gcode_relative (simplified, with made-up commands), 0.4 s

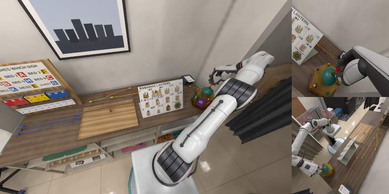R 493 -589 1065, 1 1 -100, 98 17 2, 13, tips 22 48 176, 34 84 179, 9 81 177, -14 61 79, -31 60 72. Base. Head -15 48. Camera 17 133 1597, 65 -17 -74, -26 -97 0

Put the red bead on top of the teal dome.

G91 G1 X1.3 Y-0.8 Z-3.1 A0.2 B-0.7 C0.0 S0.0
M100 (thumb) 0.5 -0.9 1.2
M100 (index) 0.4 -1.3 -0.1
